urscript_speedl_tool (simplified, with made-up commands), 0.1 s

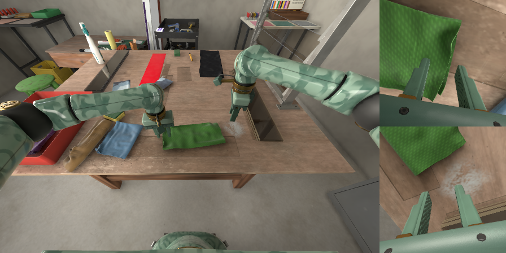R 175 374 375, 0 100 -1, 17 1 99, 34. L -114 461 339, 5 100 0, -99 5 -11, 37. Base. Head 0 50. Camera 496, 0 77 64, 100 0 0

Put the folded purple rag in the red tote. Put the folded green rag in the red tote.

right: speedl(in_tool([0.000, 0.000, 0.000, 0.00, 0.00, 0.00]), a=5)
right: rq_move(176)
left: speedl(in_tool([-0.007, 0.005, 0.031, 0.00, 0.00, 0.00]), a=5)
left: rq_move(170)
set_base([0.000, 0.000, 0.00])
set_head([0.00, 0.00])
